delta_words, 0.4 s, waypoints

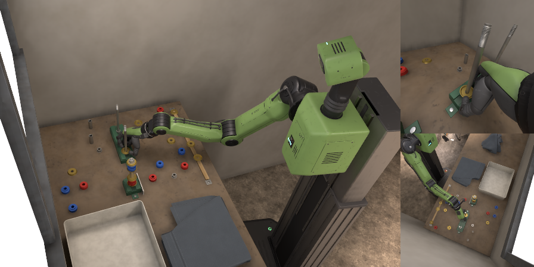R -161 1279 1062, -25 92 -31, -78 0 63, 19, tips 16 22 107, 17 68 108, 6 44 68, -10 41 60. Base. Camera 2109, 8 73 68, 99 -11 0

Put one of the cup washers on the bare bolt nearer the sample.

R up 1 open 1t500499500i500501500m500500500r500500500 B500500500
